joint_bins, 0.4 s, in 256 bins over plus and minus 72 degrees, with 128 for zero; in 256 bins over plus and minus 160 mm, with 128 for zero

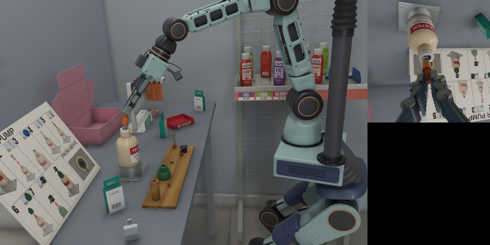R joints -24 11 16 94 -5 39 3, 509 386 227, 47 39 -80, -63 78 0, 8. Torso joints 219. Base. Camera -109 1242 574, 42 -83 -37, -90 -42 -7

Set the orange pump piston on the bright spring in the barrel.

125 140 128 107 125 152 129 10 128 128 128 128
